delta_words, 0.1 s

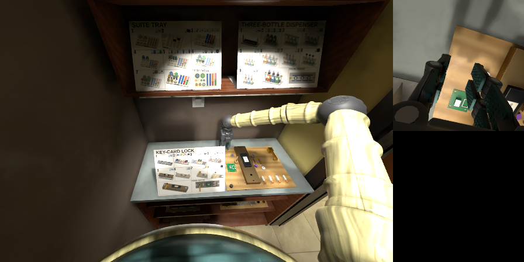R 208 734 676, 0 100 1, 100 0 4, 37. Base. Camera 844, 0 65 76, 100 0 0

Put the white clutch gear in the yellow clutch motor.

R right 50 up 3 near 20 tipaway 0 B500500500
